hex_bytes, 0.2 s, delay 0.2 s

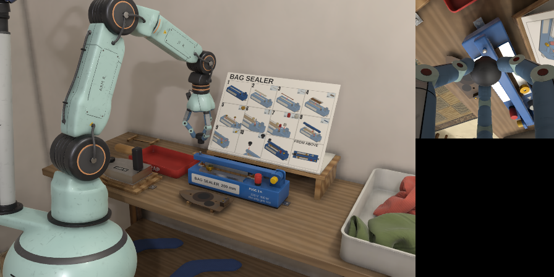R -27 485 1334, -2 100 0, 100 2 -2, 32, tips 0 -22 146, 22 13 146, -22 12 146. Base. Camera 665, 0 35 94, 100 1 0

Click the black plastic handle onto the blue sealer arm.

7F9805807800800800E06800800800800800800800800800800800800
